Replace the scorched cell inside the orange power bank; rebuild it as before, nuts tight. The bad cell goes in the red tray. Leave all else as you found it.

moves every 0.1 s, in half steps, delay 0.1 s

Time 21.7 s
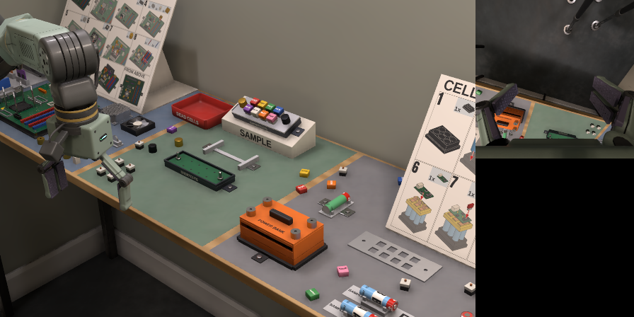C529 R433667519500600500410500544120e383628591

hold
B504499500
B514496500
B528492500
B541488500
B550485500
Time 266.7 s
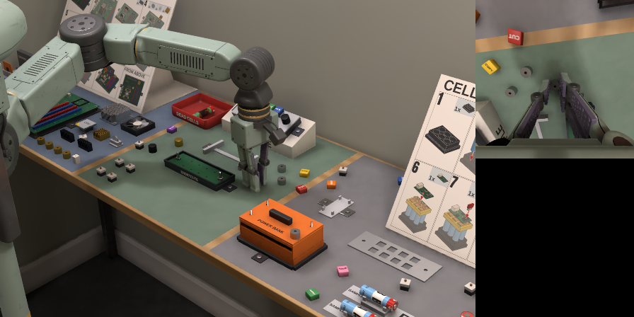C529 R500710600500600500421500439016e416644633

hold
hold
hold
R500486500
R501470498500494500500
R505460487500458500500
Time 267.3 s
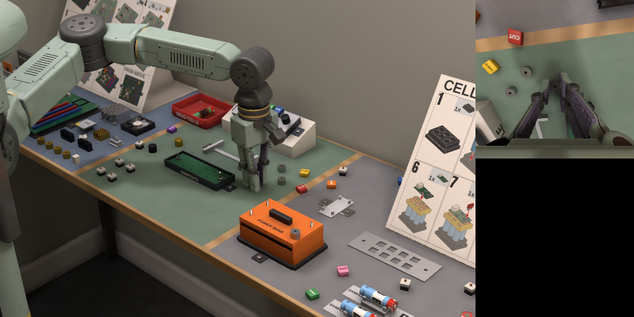C529 R500708600500600500421500439016e416642632

R512454470500420500500
R521454448500404500500
R528458429500402500500
R533460416500400500500
R536464415500402500500
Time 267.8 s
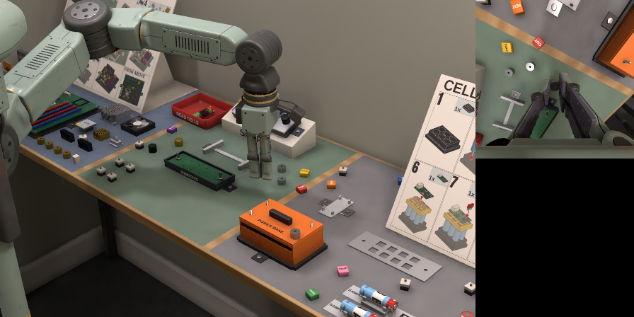C529 R505696587500600500485500401016e425632624

R536468413500400500500e556488456
R535476413500400500500e558502456
R535488411500400500500e555492449
R536496409501400498500e556500447
R535502413501400498500e555512449
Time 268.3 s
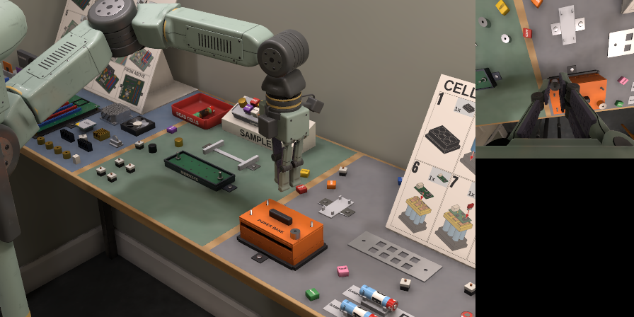C529 R515690563499600500571501430016e441629610

R534504419499398497500e549504446
R528502436498400499500
R521502446500402500500
R513504467500420500500
R507506481501442498500
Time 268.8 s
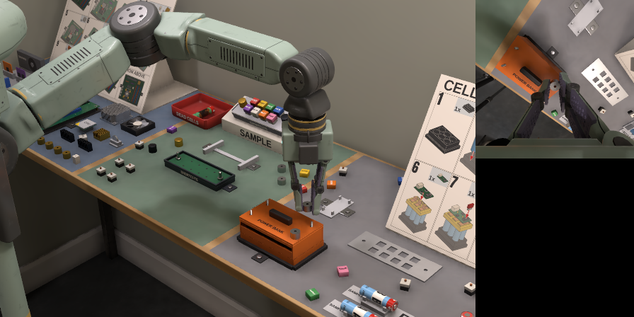C529 R522691544499600500599501513016e450628598

R503504493499468497500
hold
R499500502499498502500
hold
R500500500500500500500
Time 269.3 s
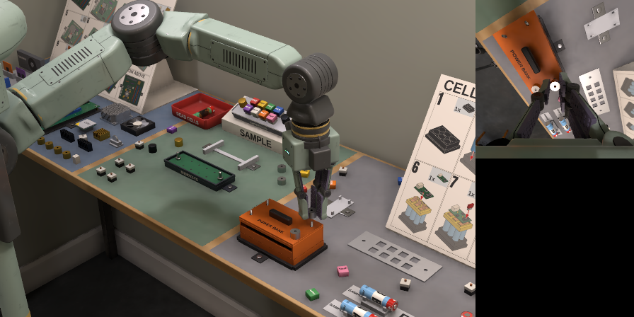C529 R523691543500600500594500533016e450627597

R500500500
R500506500500494500500
R501512498500490500500
R501512498500492500500
R500510500
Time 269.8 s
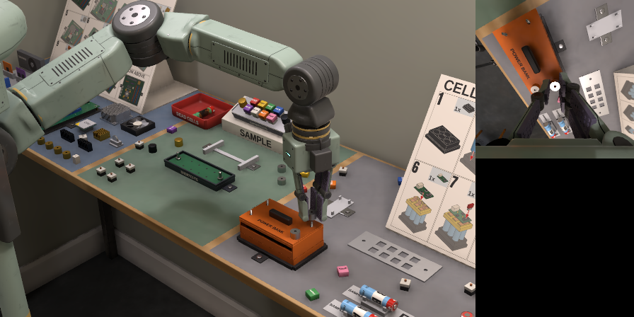C529 R523693543500600500593500538016e451628597

R500510500
R500510500
R500512500
R500510500
R500506500
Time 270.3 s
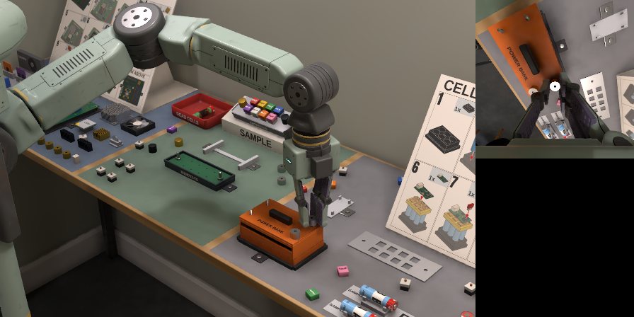C529 R523696543500600500592500538016e451629597

hold
hold
R500502500500550500500
R500502500500600500500
R500502500500618500500
R500502500500618500500
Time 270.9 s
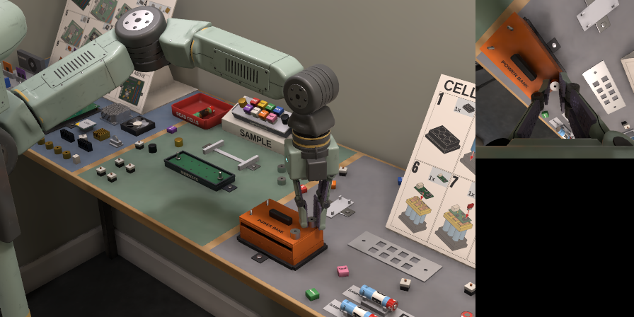C529 R523696543500600500600500492016e452632598

R500502500500622500500
R500502500500622500500
R500502500500618500500
R500502500500618500500
R500502500500618500500
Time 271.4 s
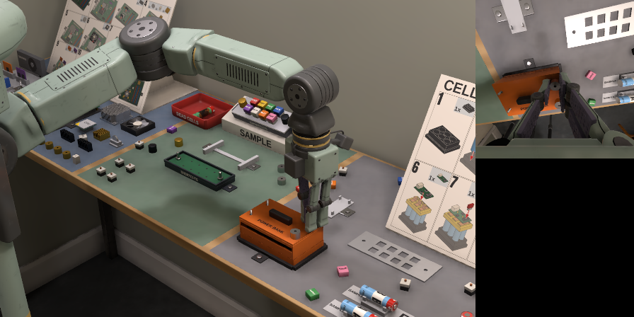C529 R523696543500600500536500407016e452637599

R500502500500620500500
R500502500500620500500
R500502500500622500500
R500502500500618500500
R500502500500618500500
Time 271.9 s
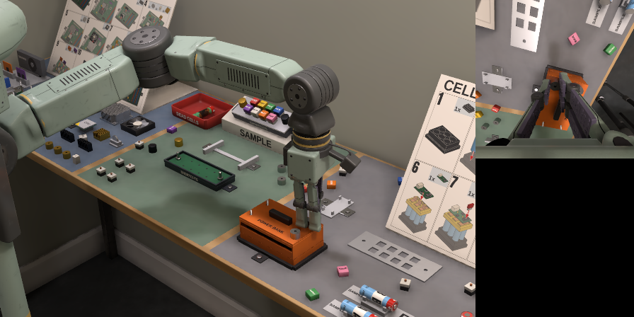C529 R523696543500600500431500428016e453641600

R498502499500618500500
R498502499500618500500
R498502499500622500500
R498502499500620500500
R498502499500622500500
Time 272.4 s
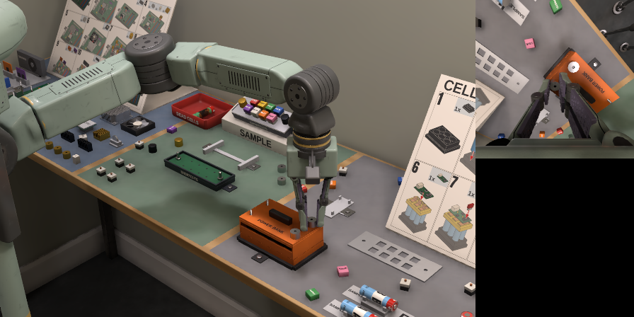C529 R523696543500600500405500530016e454644600

R498502499500620500500
R498502499500620500500
R498502499500618500500
R498502499500622500500
R498502499500612500510
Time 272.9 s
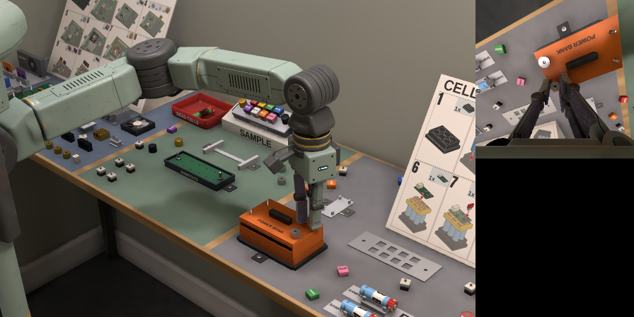C529 R523696543500600500487500599016e454647600

R500502500500566500508
R500502500500512500500
R500500500500452500500e500502500
R500500500500404500500
R500500500500386500500
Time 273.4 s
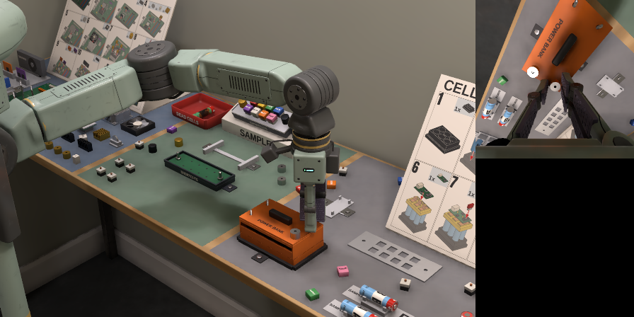C529 R523696543500600500502500600024e454647600

R502498501500380500500
R502498501500382500500
R500500500500382500500
R500500500500382500500
R500500500500382500500e500496500
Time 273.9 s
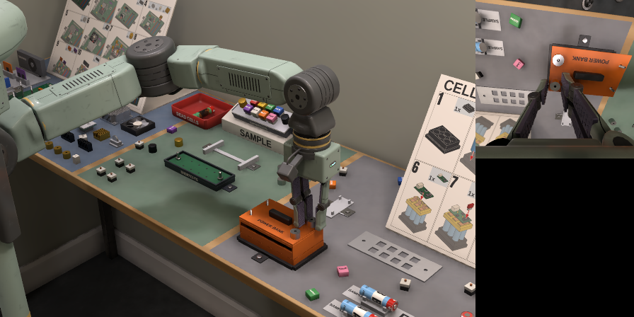C529 R523696543500600500411500545024e454644600

R500500500500382500500
R500500500500382500500
R499500502500384500500
R499498502500380500500
R500500500500380500500
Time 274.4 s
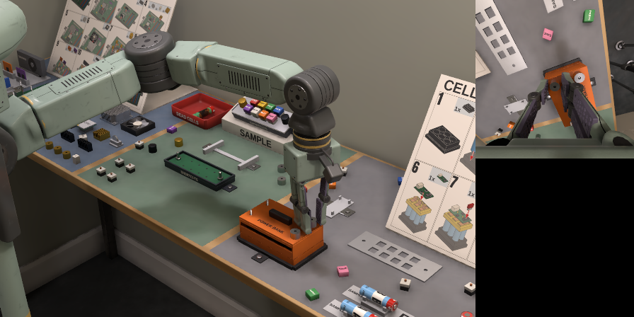C529 R523696543500600500420500441024e453642600

R500500500500380500500
R500500500500380500500
R500498500500382500500
R500498500500380500500
R498500499500384500500
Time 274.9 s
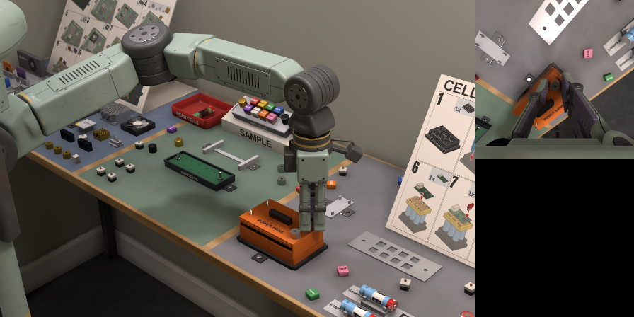C529 R523696543500600500519500402024e453637599

R498500499500382500500
R500500500500380500500
R500500500500380500500
R500500500500380500500e497486497
R500498500500380500500
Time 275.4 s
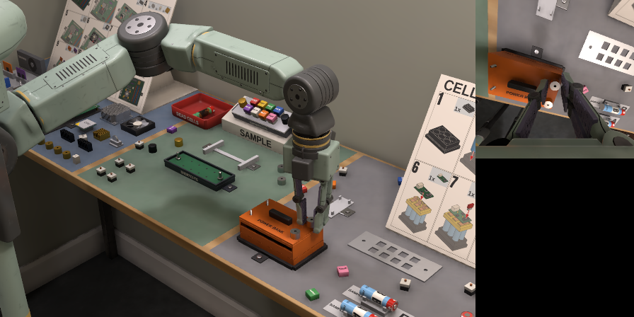C529 R523696543500600500597500474024e451632598

R500500500500390500484
R500500500500430500500
R501500498500482500500
R498500499500544500500
R498500499500594500500
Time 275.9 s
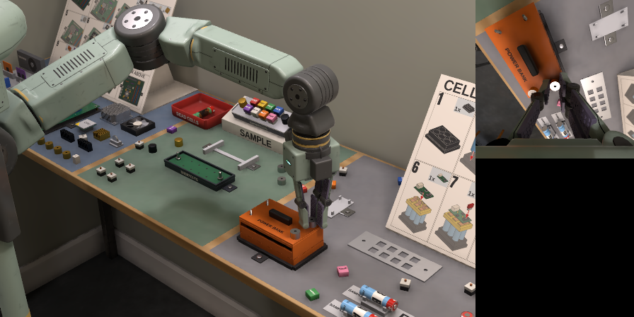C529 R523696543500600500595500532016e451630598

R500500500500616500500
R500500500500622500500
R500500500500622500500
R500500500500620500500
R500500500500620500500
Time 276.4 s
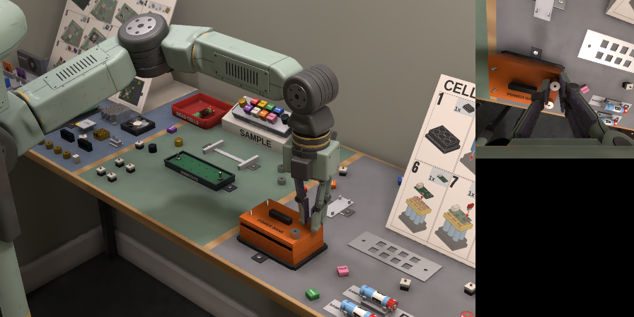C529 R523696543500600500573500431015e452636599

R500500500500620500500
R500500500500618500500
R500500500500620500500
R500500500500618500500
R500500500500618500500
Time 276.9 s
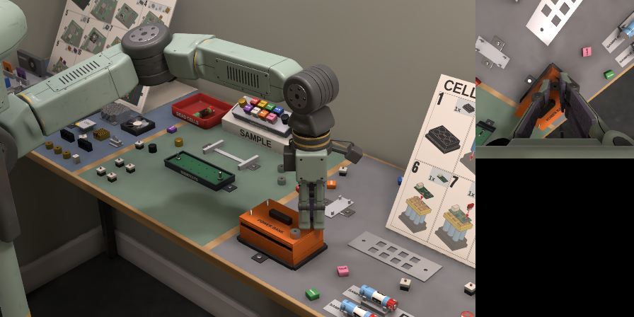C529 R523696543500600500470500405015e453640600

R500500500500620500500
R500500500500620500500
R500500500500620500500
R498500499500620500500
R498500499500620500500
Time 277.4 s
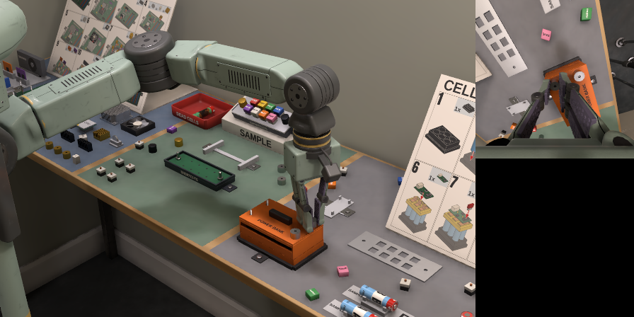C529 R523696543500600500401500485015e454643600

R498500499500622500500
R500500500500622500500
R500500500500620500500
R500500500500620500500
R498500499500620500500
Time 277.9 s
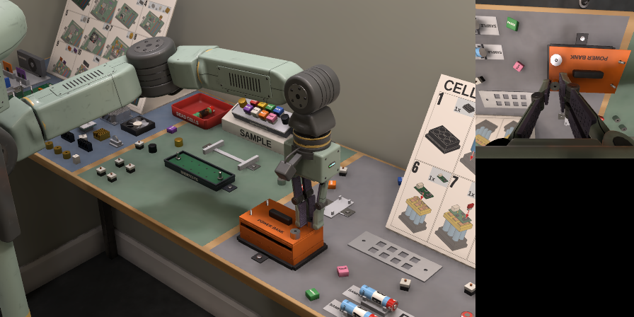C529 R523696543500600500444500583015e454646600

R498500499500620500500e502516501
R500500500500612500500
R500500500500572500500
hold
hold
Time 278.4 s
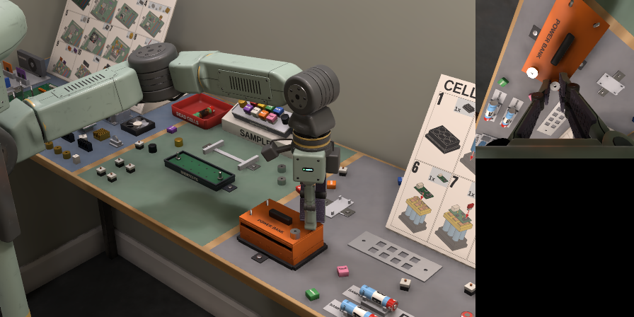C529 R523696543500600500528500596015e455648600

hold
R500500500500498500510
R500500500500488500508
R500500500500448500500
R500500500500406500500
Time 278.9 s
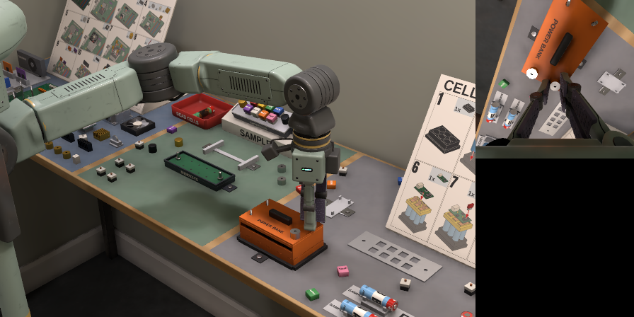C529 R523696543500600500520500598023e455648600

R500500500500384500500
R500500500500382500500
R500500500500380500500
R502500501500380500500
R502500501500382500500
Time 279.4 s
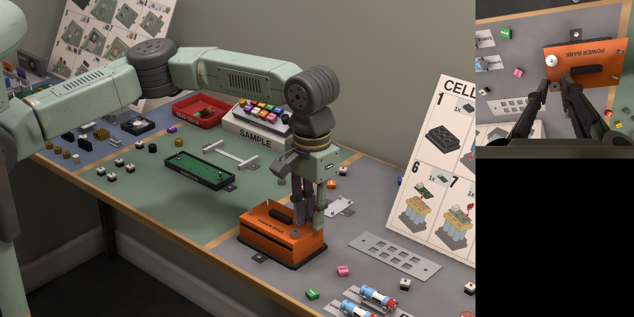C529 R523696543500600500423500564023e454645600

R500500500500382500500
R500500500500382500500
R499500502500380500500e497498503
R499500502500380500500
R500500500500382500500
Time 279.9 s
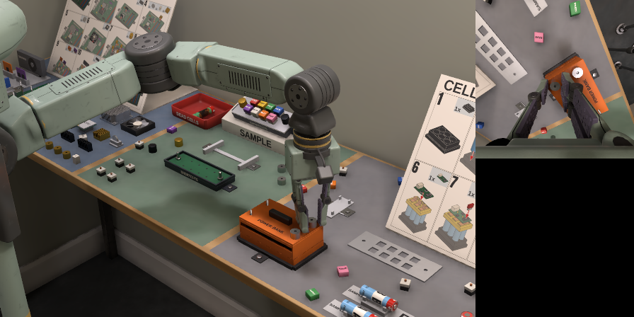C529 R523696543500600500409500459023e454643600

R500498500500382500500
R498500499500382500500
R500500500500382500500
R500500500500384500500
R500500500500382500500
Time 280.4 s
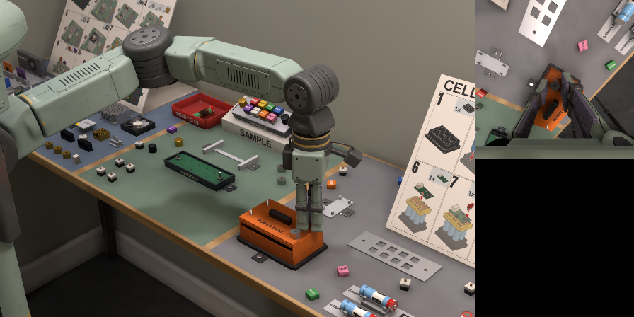C529 R523696543500600500497500400023e453639600

R498500499500382500500
R498500499500382500500
R500500500500382500500
R500500500500382500500
R501500498500382500500
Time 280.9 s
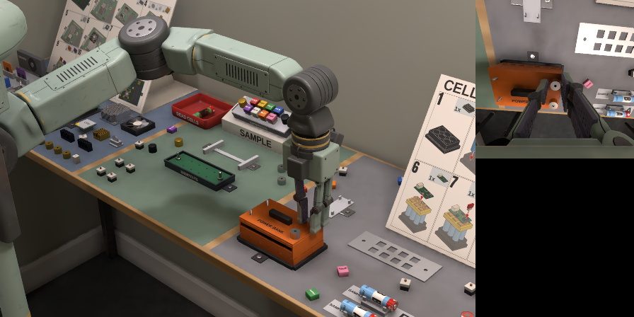C529 R523696543500600500588500453023e452634599

R500500500500382500500
R500498500500390500485
R500500500500430500500
R500500500500482500500
R500500500500542500500
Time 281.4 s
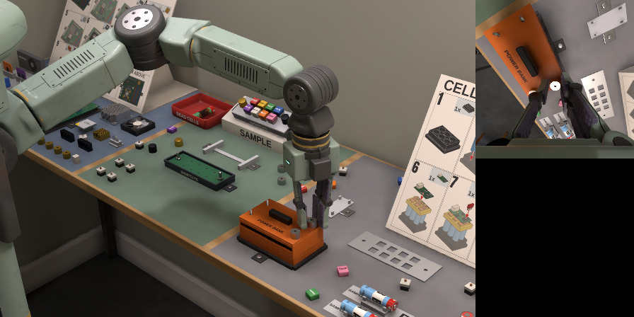C529 R523696543500600500593500537016e451629597

R500500500500594500500
R500500500500616500500
R500500500500618500500
R500500500500618500500
R500500500500618500500
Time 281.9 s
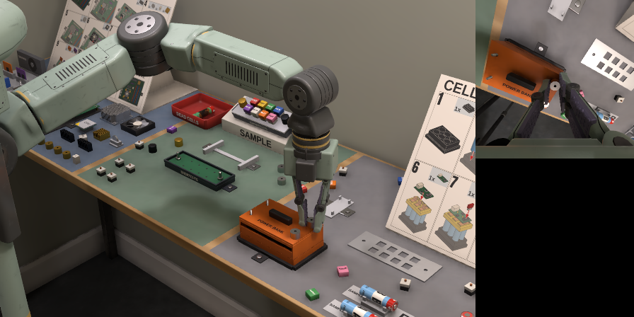C529 R523696543500600500586500449016e452635599

R500500500500620500500
R500500500499620502500
R500500500499618502500
R500500500500620500500
R500500500500620500500
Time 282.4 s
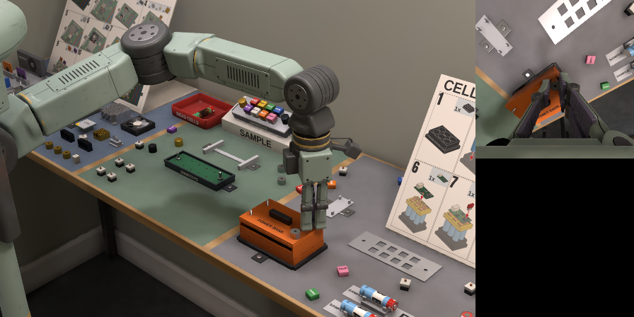C529 R523696543500600500492500400016e453639600

R500500500500620500500
R501500498500620500500
R501500498500620500500
R501500498500620500500
R500500500500620500500
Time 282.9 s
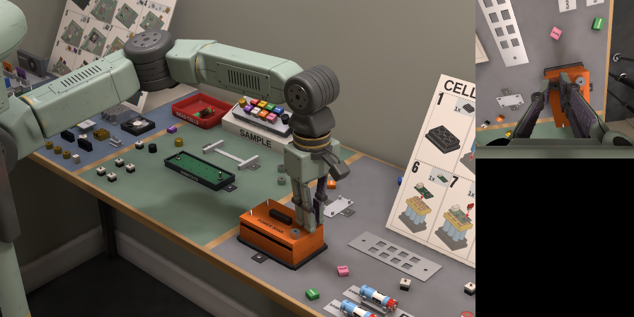C529 R523696543500600500407500464016e454643600

R498500499500620500500
R498500499500620500500
R498500499500620500500
R498500499499620502500e505516498
R498500499499620502500
